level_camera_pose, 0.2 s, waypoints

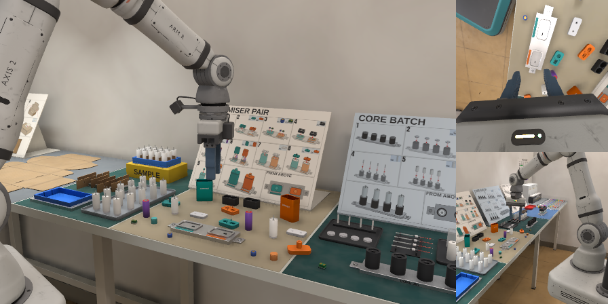R -32 242 899, 0 100 -1, 18 1 98, 43. Base. Camera 1208, 0 21 98, 100 0 0
R492561475500600499518501598043 B500500500

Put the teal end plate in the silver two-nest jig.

R495570486500600501542499591043
